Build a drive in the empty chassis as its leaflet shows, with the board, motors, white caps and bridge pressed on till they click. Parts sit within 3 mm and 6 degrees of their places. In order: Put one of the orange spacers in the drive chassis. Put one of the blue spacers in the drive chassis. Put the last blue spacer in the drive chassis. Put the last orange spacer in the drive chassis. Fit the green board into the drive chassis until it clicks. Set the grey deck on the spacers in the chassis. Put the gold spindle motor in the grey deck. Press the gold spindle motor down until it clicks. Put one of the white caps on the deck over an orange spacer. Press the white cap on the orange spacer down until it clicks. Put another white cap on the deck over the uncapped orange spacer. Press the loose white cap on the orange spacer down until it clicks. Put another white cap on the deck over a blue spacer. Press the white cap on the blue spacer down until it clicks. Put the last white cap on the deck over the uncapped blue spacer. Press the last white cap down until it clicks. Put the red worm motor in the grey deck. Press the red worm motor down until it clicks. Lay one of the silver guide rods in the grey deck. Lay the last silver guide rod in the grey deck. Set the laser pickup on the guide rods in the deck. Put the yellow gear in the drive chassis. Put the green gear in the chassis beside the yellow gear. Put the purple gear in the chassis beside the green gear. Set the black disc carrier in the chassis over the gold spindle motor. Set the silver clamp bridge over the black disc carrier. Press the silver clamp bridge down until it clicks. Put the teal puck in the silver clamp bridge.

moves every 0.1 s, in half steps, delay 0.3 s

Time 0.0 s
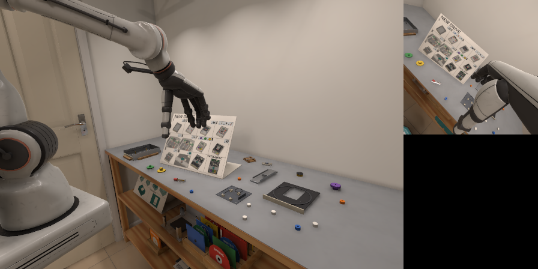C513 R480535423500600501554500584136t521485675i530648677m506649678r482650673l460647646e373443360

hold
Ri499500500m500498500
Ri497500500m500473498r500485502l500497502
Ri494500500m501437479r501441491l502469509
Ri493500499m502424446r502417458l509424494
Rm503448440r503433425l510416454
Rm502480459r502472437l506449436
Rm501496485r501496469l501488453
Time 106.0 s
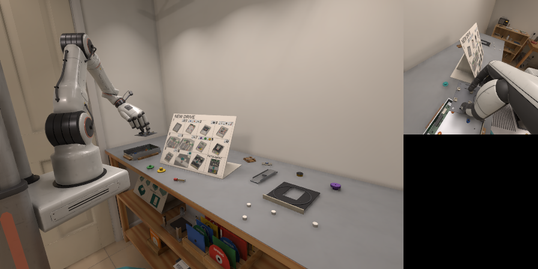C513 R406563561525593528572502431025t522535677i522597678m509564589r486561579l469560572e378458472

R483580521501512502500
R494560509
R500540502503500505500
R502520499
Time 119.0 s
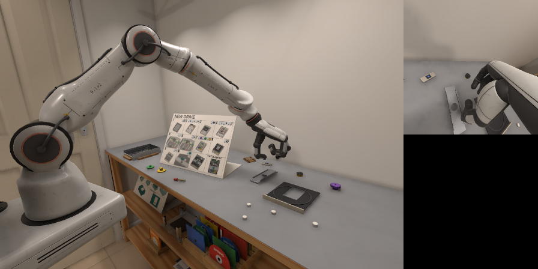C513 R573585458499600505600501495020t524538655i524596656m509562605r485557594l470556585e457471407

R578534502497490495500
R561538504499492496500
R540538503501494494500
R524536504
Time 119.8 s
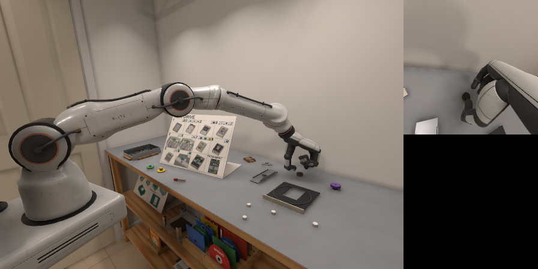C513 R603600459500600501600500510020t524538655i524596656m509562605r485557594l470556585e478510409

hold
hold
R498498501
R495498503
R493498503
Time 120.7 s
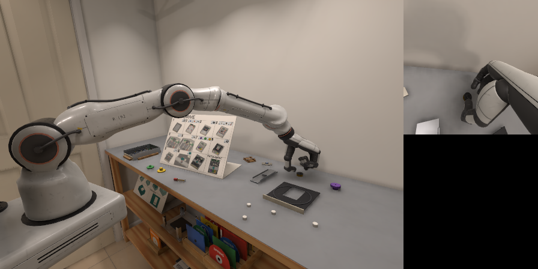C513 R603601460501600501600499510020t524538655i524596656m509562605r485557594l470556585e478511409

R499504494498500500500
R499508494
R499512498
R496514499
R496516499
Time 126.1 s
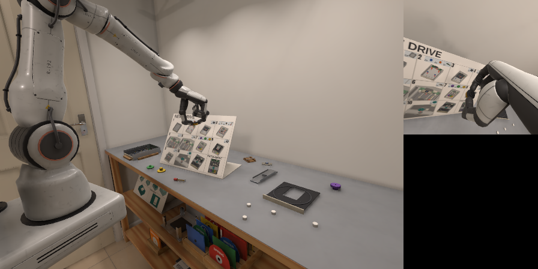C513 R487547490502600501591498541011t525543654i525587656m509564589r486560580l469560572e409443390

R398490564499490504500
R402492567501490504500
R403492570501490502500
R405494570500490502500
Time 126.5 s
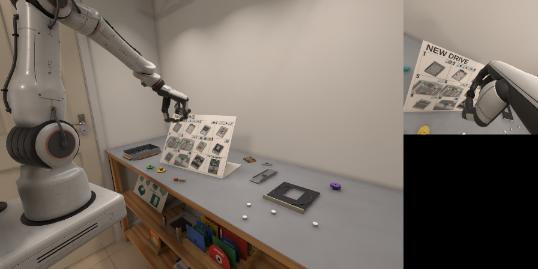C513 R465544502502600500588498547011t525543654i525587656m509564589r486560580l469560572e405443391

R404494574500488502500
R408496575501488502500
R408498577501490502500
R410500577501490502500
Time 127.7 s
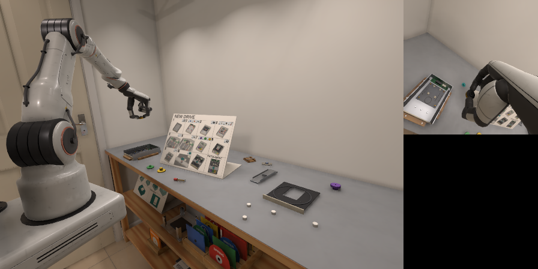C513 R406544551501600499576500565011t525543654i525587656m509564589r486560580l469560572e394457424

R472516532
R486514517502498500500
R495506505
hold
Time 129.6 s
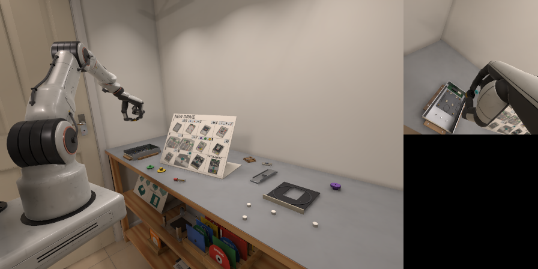C513 R392549566501600500572500569011t525543654i525587656m509564589r486560580l469560572e388470438

R501540496t501505499r500501499e500542500
R501550496e500546502
R500550498e500546502
R500542498e500544502
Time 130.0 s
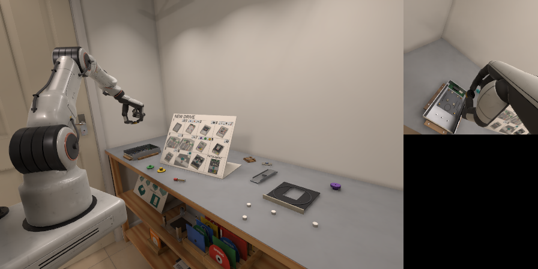C513 R392555566501600500572500569011t525543654i525587656m509564589r486560580l469560572e388474439

R501536496e500542500
R499538496e500542500
R499538496e500542502
R500538498e500544502
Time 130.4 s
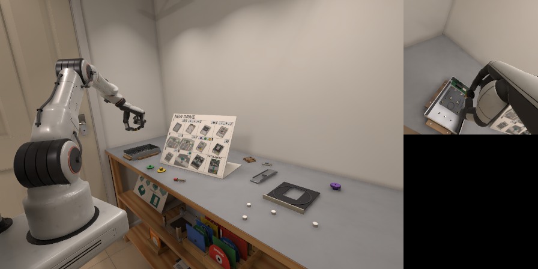C513 R392565566501600500572500569011t525543654i525587656m509564589r486561579l469560572e388484439

R500538498e500544502
R501538496e500544502
R501538496e500542500
R500540498e500544502
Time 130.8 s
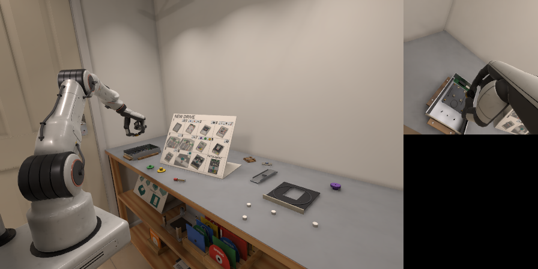C513 R392574566501600500572500569011t525543654i525587656m509564589r486561579l469560572e388493439

R500538498e500544502
R500536498e500544500
R501530496e500542500
R501520496e500534500
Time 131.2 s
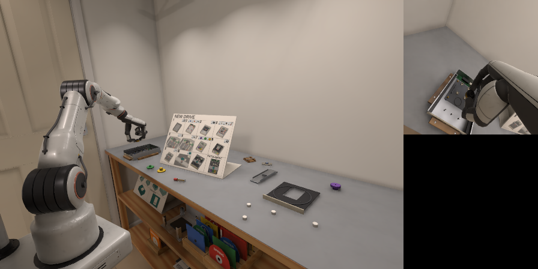C513 R392584566501600500572500569011t525543654i525587656m509564589r486561579l469560572e388502439

R500506498
hold
hold
hold
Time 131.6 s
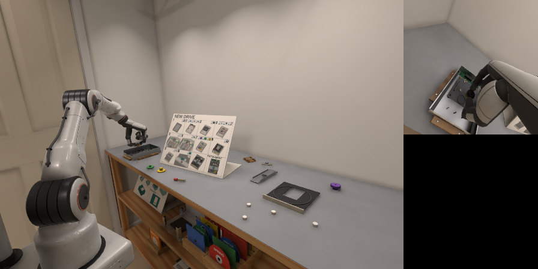C513 R392590566501600500572500569011t525543654i525587656m509564589r486561579l469560572e388510438

hold
R501508496
R501520496
R501534496
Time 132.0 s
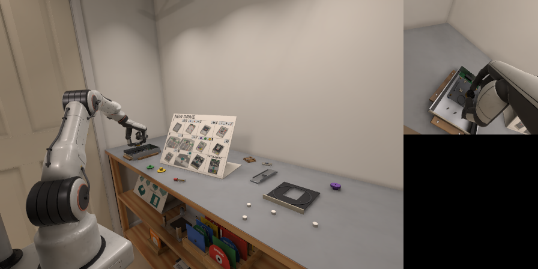C513 R392590566501600500572500569011t525543654i525587656m509564589r486561579l469560572e388511439

R500542498
R500534498
R499522496
R499508496
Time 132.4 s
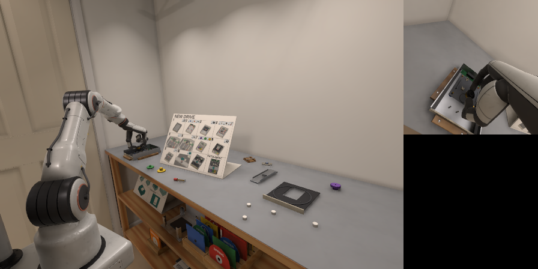C513 R392595566501600500572500569011t525543654i525587656m509564589r486561579l469560572e388511439

R500502498
hold
hold
hold
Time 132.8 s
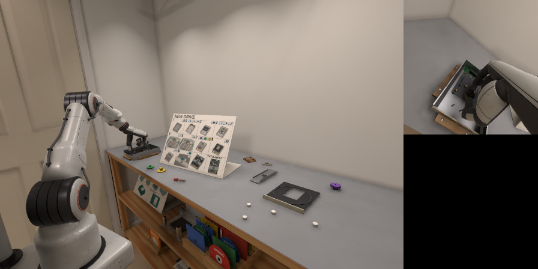C513 R392600566501600500572500569011t525543654i525587656m509564589r486561579l469560572e388512440

R500498498498502501500
R500502498495502503500
R500506498
R502506499
R500504498
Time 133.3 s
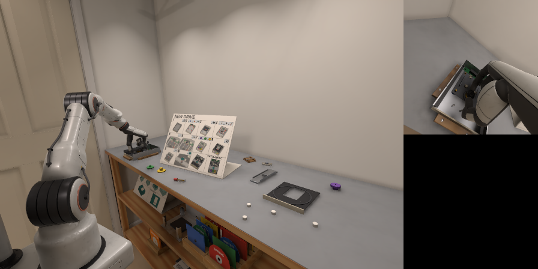C513 R392600566500600499573500568011t525543654i525587656m509564589r486561579l469560572e388513440

R501506496
hold
hold
hold
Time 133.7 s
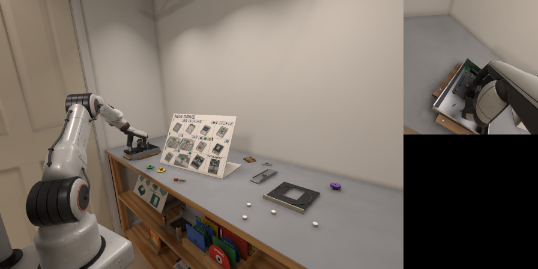C513 R392602566499600498573502568011t525543654i525587656m509564589r486561579l469560572e388514441

Rt500504499i500496499
Rt500501500i500499500
Rt500499500i500501500
R500498498t500499500
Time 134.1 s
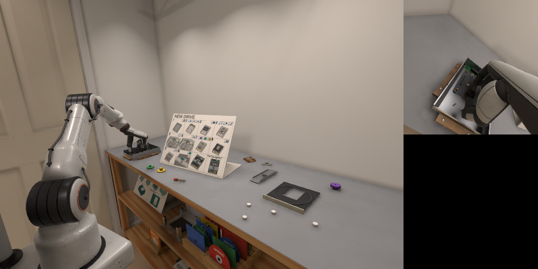C513 R392602566499600498573502568011t525543654i525587656m509564589r486561579l469560572e388514441

Rt500498499i500502499
Rt500498500i500502500
Rt500496500i500503500
Rt500498500i500504500m500499505r500499502l501498503
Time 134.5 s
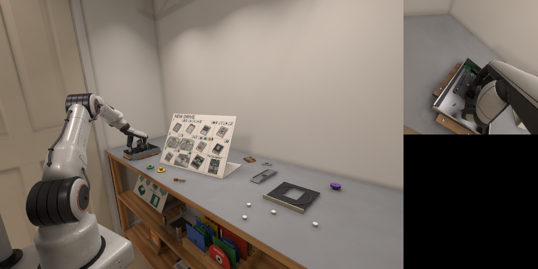C513 R392602566499600498573502568014t525541655i525589656m509564589r486561579l469560572e388514441

Rm500498510r500499505l500498505
Rt499501500i499502500m500497511r500496507l501497508
Rm500500508r500498508l501498507
Rt500501500m500500506r500500506l500500504
Rr500500506l500500502
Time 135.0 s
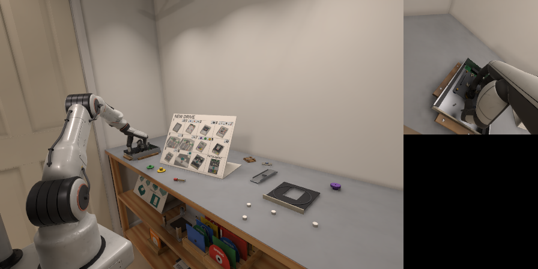C513 R392602566499600498573502568019t525538654i525593656m509563592r486560581l469558574e388514441

Rm500500503r500500503l501500502
Rr500500503l501499503
R500496498
R500490498r500500501
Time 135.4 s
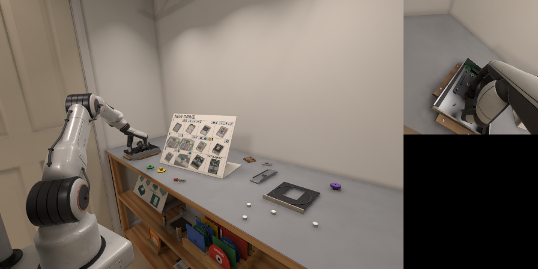C513 R392602566499600498573502568017t524539654i524594656m509562604r486558591l469556581e388514441

R500484498
R500480498
R501482496t500503500i500498500
R501488496t500505500i500496500
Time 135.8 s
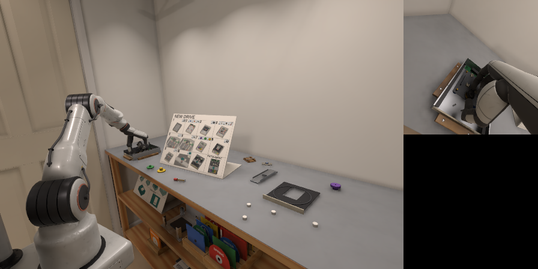C513 R392602566499600498573502568017t524539654i524594656m509562605r486558594l470555584e388514441

R500494498502500499500i501496500
R499496498i501495500
R499498496502502499500t500502500i500495500
R499498496505502497500i500495500
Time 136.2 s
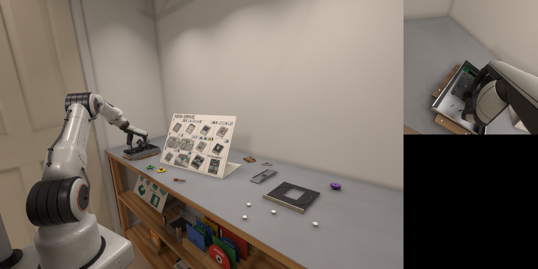C513 R392599566499600498573502568015t524541654i524593656m509562605r486557594l470555584e388513441

Rt500502500i500497500
R499496498502500499500t500499500i500499500
R500498498502502499500t500501499i500498499m500500499r500500499l501500499
R500502498t500501500i500499500m499500500r500499500l501500500
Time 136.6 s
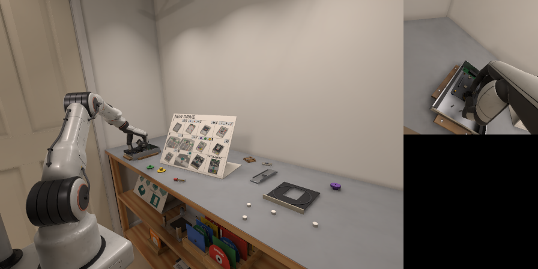C513 R392599566501600500574499568008t524545654i525587656m509562605r486557594l470555584e388512440

R501506496i500498500
R501508496t501504499i501496499m500500497r500500497l500501498
R501506496t500501500i500499500m500500501r500501500l500500501
R499510496i500501501r500500501l500500501
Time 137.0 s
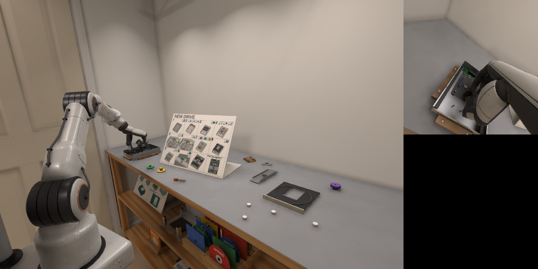C513 R392599566502600502574497567006t524546654i525585656m509562605r486557594l470555584e387512440

R499512496i499503501
R499516496500500500500t499499501
R501520496i499503502
R501522494t500498503i499503503
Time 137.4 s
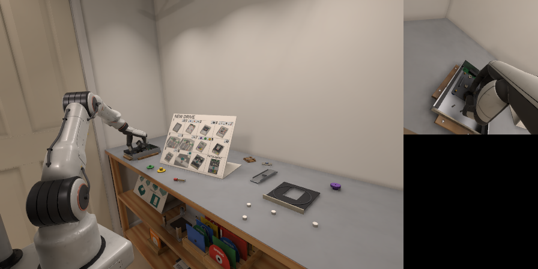C513 R392600566502600502574497567002t525549654i526583655m509561605r486557594l470556584e387512440

R501526494t500498503
hold
Rt500497504i499504504
hold
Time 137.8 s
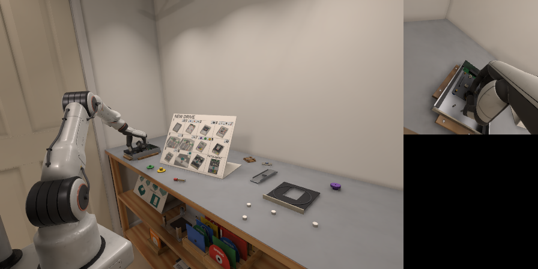C513 R392600566502600503574496567002t524549653i526584655m509561605r486557594l470556584e387512440

Rt500496504
Ri499504505
R501518496t500495504
R501510496
R501502496t500495503i498505504
R501496496t500492503i498508504
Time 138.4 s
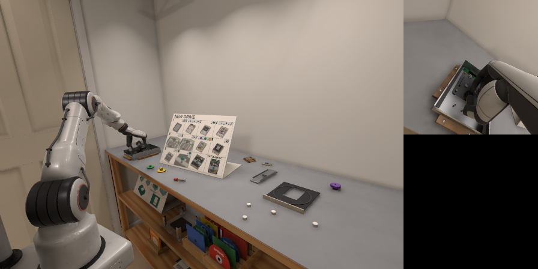C513 R392600566502600504574496567002t524550654i526584655m509561606r486557594l470556584e387512439

R503492497i498508503
R505486495i500503500m499500500
R511472486500498500500t500502498i501498497
R521464472500494498500i501496497
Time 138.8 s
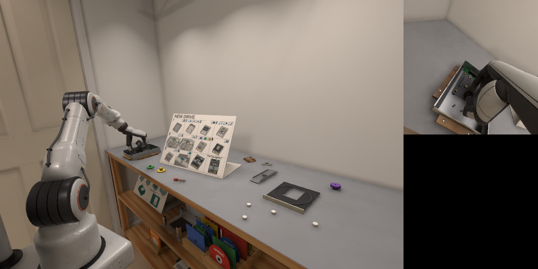C513 R392600566502600503574497567005t524548656i525585658m509561606r486557594l470556584e387512439

R546460445502490499500t500503498
R568464420502486499500
R582470406502484499500
R580478404502484499500
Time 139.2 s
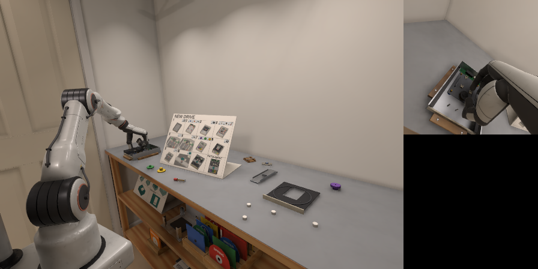C513 R394595563503600502573497568010t524544656i525589658m508561606r486557594l470556584e389508436

R580484406500486498500
R582488404500486498500
R582490404500484498500
R582490404500484498500
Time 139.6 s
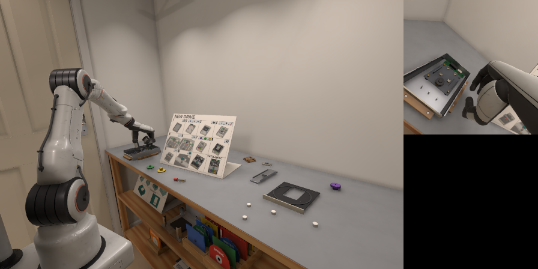C513 R410589545504600505564494576008t524545655i525588657m508561605r486557594l470556584e397492416

R580492406500484498500
R577494409500486498500
R568494422500488498500
R559494432500490498500
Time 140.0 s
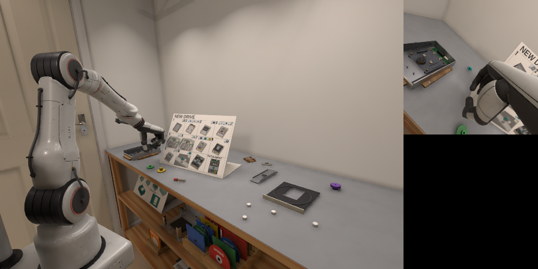C513 R426587528504600507556492583008t524545655i525588657m508561605r486557594l470556584e402485396

R548496444500490500500
R540498452500492500500
R536498459500494500500
R534498461500494498500
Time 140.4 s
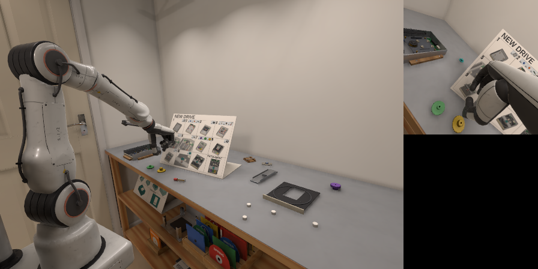C513 R442586510504599510547489588008t524545655i525588657m508561605r486557594l470556584e402482382

R534500461500492498500
R532500462500492500500
R534500461500494500500
R534498461500494500500
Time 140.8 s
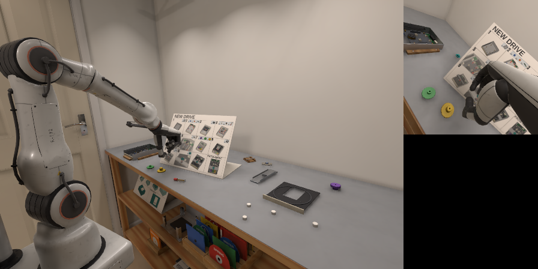C513 R451586500504599511541488591008t524545655i525588657m508561605r486557594l470556584e400482376

R537498457500492498500
R540500454500492498500
R543502449500492500500
R548500444500490500500
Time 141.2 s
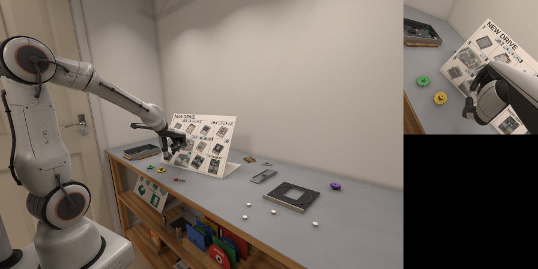C513 R458586492503599513536487592008t524545655i525588657m508561605r486557594l470556584e399482373

R556502437500488498500
R565502427500488498500
R571504416500486500500
R579504410502484500500
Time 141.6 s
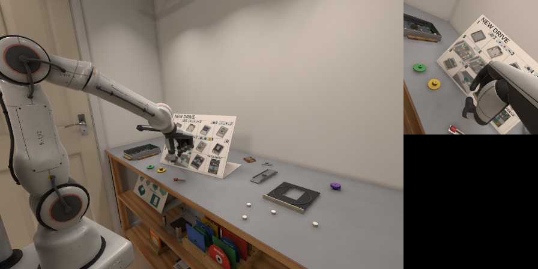C513 R466586483503599514531486594008t524545655i525588657m508561605r486557594l470556584e397482372

R584506407502482499500
R582508406500482498500
R582510406498484500500
R582512406500484500500
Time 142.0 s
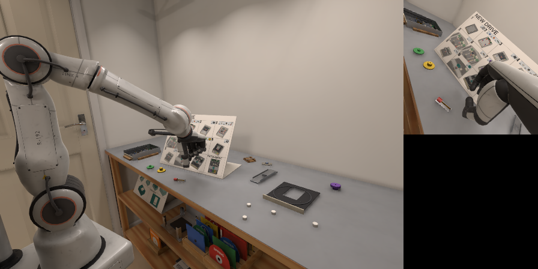C513 R483586465502598518519482597008t524545655i525588657m508561605r486557594l470556584e401482375

R582514404500484500500
R583514402500482502500
R582516404500482502500
R582520406498484500500
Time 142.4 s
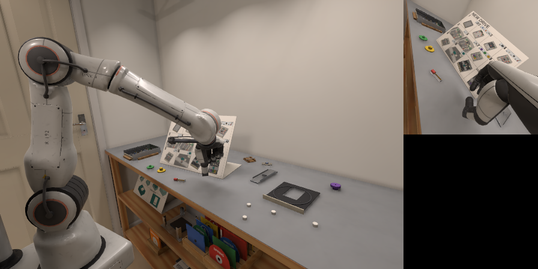C513 R501587446502598521507479598008t524545655i525588657m508561605r486557594l470556584e414483378

R582524406498484500500
R579528410500484500500
R567532423500486502500
R551534440498488501500
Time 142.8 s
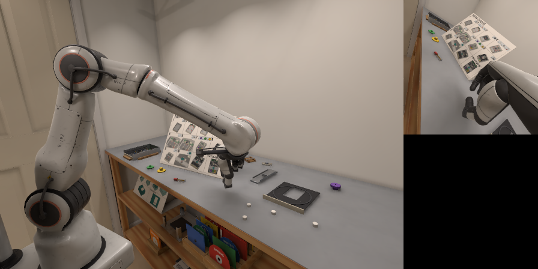C513 R519590425499597523495477597008t524545655i525588657m508561605r486557594l470556584e434489375

R532532462498492500500
R518530477
R506518491496498499500
hold
